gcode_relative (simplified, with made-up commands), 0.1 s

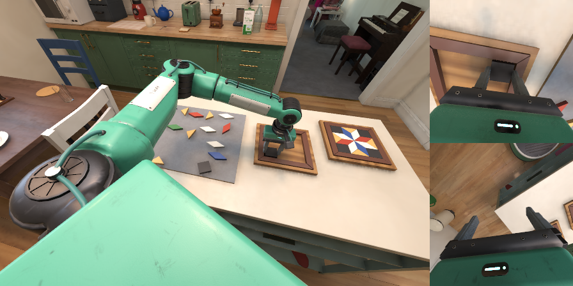R 458 -460 308, 0 0 -100, 0 100 0, 110. L 596 109 38, -1 0 -100, -43 91 0, 48. Base. Head 38 49. Camera 117 46 578, 51 40 -76, 61 -79 0

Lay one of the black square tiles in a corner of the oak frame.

T2 G91 G1 X-2.5 Y0.9 Z-0.1 A0.0 B0.0 C0.0 S38.3
